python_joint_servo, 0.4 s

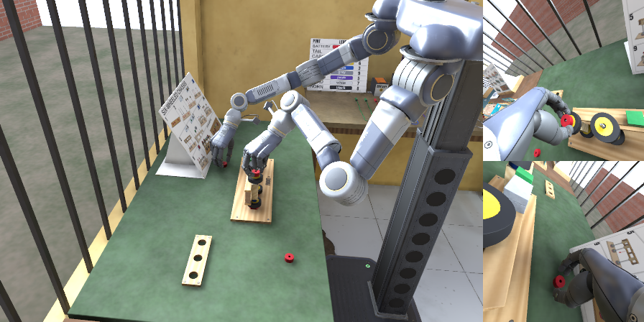R joints 28 54 -81 42 96 -45 -64, 601 -129 21, 1 3 -100, 50 87 3, 34, tips 15 22 125, 24 72 125, 6 72 125, -10 40 66, -21 39 60. L joints 30 41 -84 103 2 -105 87, 466 117 153, 2 2 -100, -83 -56 -3, 19, tips 15 -27 125, 24 -60 126, 6 -61 125, -10 -42 56, -22 -42 51. Torso joints 680. Base. Camera 423 1048 776, 8 -84 -53, -99 -10 1
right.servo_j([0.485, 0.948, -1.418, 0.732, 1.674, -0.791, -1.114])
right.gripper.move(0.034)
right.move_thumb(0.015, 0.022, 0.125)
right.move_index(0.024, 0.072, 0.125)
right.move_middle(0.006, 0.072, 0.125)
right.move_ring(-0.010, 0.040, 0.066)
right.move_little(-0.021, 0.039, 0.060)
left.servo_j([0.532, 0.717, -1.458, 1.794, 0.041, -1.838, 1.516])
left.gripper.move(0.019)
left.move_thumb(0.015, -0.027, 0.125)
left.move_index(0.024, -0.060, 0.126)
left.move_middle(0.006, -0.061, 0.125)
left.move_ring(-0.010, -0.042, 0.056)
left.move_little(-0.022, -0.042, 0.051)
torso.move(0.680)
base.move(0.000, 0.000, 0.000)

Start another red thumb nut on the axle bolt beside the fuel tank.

right.servo_j([0.474, 0.942, -1.415, 0.712, 1.673, -0.786, -1.126])
right.gripper.move(0.019)
right.move_thumb(0.015, 0.030, 0.125)
right.move_index(0.024, 0.064, 0.125)
right.move_middle(0.006, 0.063, 0.125)
right.move_ring(-0.010, 0.040, 0.067)
right.move_little(-0.021, 0.039, 0.059)
left.servo_j([0.532, 0.717, -1.458, 1.793, 0.041, -1.838, 1.516])
left.gripper.move(0.004)
left.move_thumb(0.017, -0.040, 0.122)
left.move_index(0.022, -0.052, 0.123)
left.move_middle(0.006, -0.057, 0.123)
left.move_ring(-0.011, -0.043, 0.056)
